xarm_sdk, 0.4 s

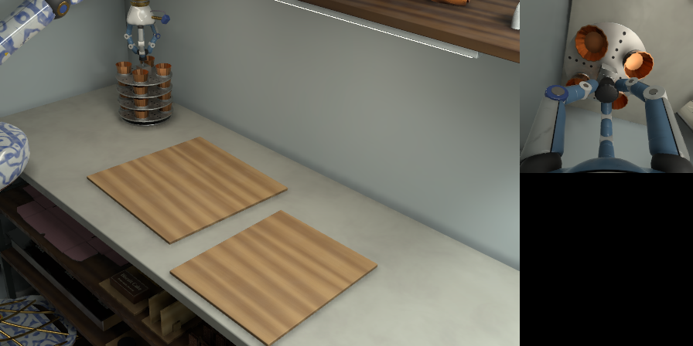R 676 63 231, 0 0 -100, -99 13 0, 30, tips 0 -22 146, 20 12 146, -20 11 146. Base. Camera -442 -1551 917, 62 60 -50, 71 -71 4
arm.set_servo_cartesian([675.6, 63.2, 231.4, 179.8, -0.1, -97.7])
arm.set_gripper_position(177)
arm.move_thumb(0.0, -22.3, 146.0)
arm.move_index(20.2, 11.6, 145.8)
arm.move_middle(-19.6, 11.3, 146.1)
base.move(0.0, 0.0, 0.0)

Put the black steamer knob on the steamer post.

arm.set_servo_cartesian([675.9, 63.1, 216.8, 179.8, -0.1, -97.7])
arm.set_gripper_position(86)
arm.move_thumb(0.0, -13.3, 142.1)
arm.move_index(7.2, 4.5, 139.8)
arm.move_middle(-6.7, 4.3, 140.1)
base.move(0.0, 0.2, 0.0)
